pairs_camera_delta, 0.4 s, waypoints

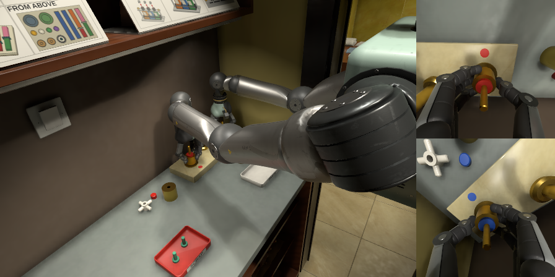R 68 -35 1206, 11 85 52, -95 24 -20, 34, tips 0 -24 144, 23 17 145, 0 27 147, -23 17 145. L -73 73 1054, 10 86 50, -65 44 -62, 34, tips 0 24 145, 23 -16 145, 0 -28 147, -23 -18 146. Base. Camera 664, -9 -85 -51

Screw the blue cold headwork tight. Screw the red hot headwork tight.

R: position x=-1 y=+0 z=-1 rotation rx=+5.1 ry=+39.8 rz=+23.9 grip=-14 thumb thumb_x=+0 thumb_y=+14 thumb_z=-5 index index_x=+0 index_y=-1 index_z=+0 middle middle_x=+0 middle_y=-14 middle_z=-3 ring ring_x=+0 ring_y=+0 ring_z=+0 | L: position x=-2 y=-1 z=+2 rotation rx=+4.9 ry=+40.4 rz=+23.7 grip=-14 thumb thumb_x=+0 thumb_y=-12 thumb_z=-4 index index_x=+0 index_y=+1 index_z=+0 middle middle_x=+0 middle_y=+15 middle_z=-4 ring ring_x=+0 ring_y=+3 ring_z=-1 | base forward=+0 left=+0 turn_left=+0.0
